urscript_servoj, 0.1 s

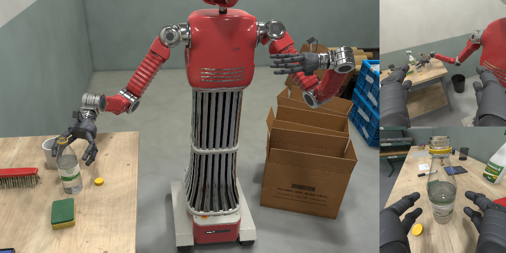R joints 18 34 21 95 -151 54 -90, 622 -607 111, 88 -25 -41, -27 -96 0, 88, tips 18 -52 146, 18 52 146, -18 52 146, -18 -52 146. L joints 46 28 -6 105 -58 91 -140, 428 123 343, -22 -97 -12, -94 24 -22, 126, tips 18 74 147, 18 -74 147, -18 -74 147, -18 74 147. Torso joints 467. Camera 1549 -323 790, -84 10 -53, 11 99 1
servoj([0.3129, 0.5962, 0.3600, 1.6549, -2.6348, 0.9498, -1.5792]) # right
rq_move(76) # right
set_thumb([0.018, -0.052, 0.146]) # right
set_index([0.018, 0.052, 0.146]) # right
set_middle([-0.018, 0.052, 0.146]) # right
set_ring([-0.018, -0.052, 0.146]) # right
servoj([0.7990, 0.4872, -0.1004, 1.8319, -1.0059, 1.5927, -2.4446]) # left
rq_move(0) # left
set_thumb([0.018, 0.074, 0.147]) # left
set_index([0.018, -0.074, 0.147]) # left
set_middle([-0.018, -0.074, 0.147]) # left
set_ring([-0.018, 0.074, 0.147]) # left
set_torso([0.467])

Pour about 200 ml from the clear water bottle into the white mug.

servoj([0.3660, 0.5930, 0.3234, 1.5661, -2.6391, 0.9026, -1.6014]) # right
rq_move(89) # right
set_thumb([0.018, -0.051, 0.146]) # right
set_index([0.018, 0.046, 0.146]) # right
set_middle([-0.018, 0.046, 0.146]) # right
set_ring([-0.018, -0.046, 0.146]) # right
